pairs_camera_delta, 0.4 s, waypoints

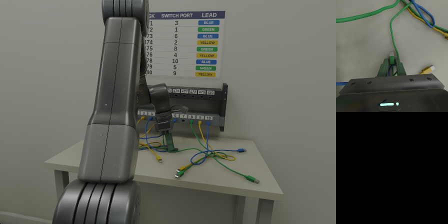R 12 143 854, 21 96 19, -11 21 -97, 21. Base. Camera 1144, 3 -98 -22

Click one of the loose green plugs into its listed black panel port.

position x=+0 y=+0 z=+0 rotation rx=+0.1 ry=+0.4 rz=-0.3 grip=-17
